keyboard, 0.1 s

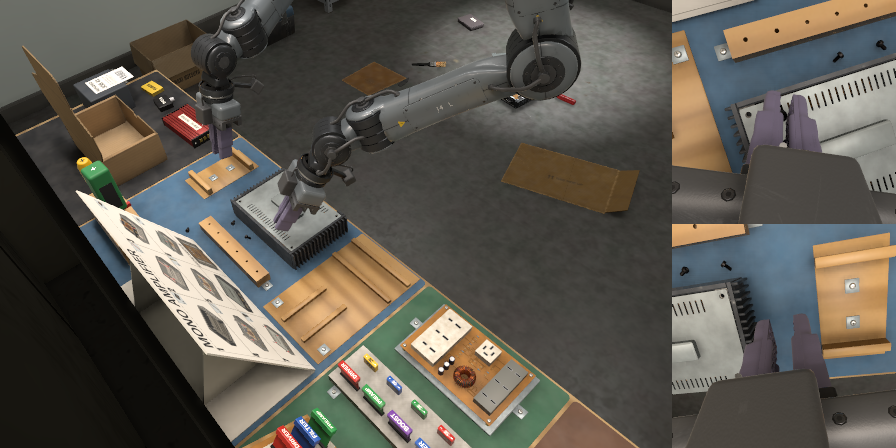R -297 732 879, -12 98 -18, -68 4 73, 17. L -156 771 694, -53 84 -13, -26 -1 97, 8. Base. Camera 868, -5 75 66, 100 7 0

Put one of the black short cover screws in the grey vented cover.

R> a3 f1 w7 k1 q3 j1 L> d1 f4 s6 q1 l3 x3
